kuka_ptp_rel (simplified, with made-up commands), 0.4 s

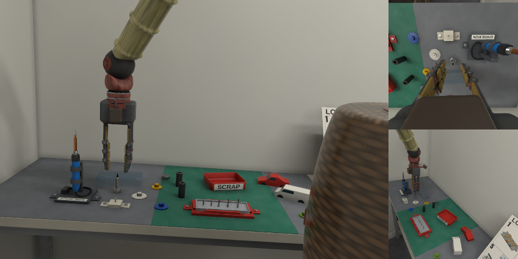R joints 7 58 25 55 0 43 -134, 760 -87 890, 0 0 -100, 79 61 0, 42. Torso joints 409. Camera 97 529 1197, 54 -81 -21, -82 -56 7

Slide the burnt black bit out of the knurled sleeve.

PTP_REL {A1 0.00, A2 4.98, A3 -0.43, A4 -3.18, A5 -0.01, A6 -1.30, A7 0.00}
GRIP(37.7)
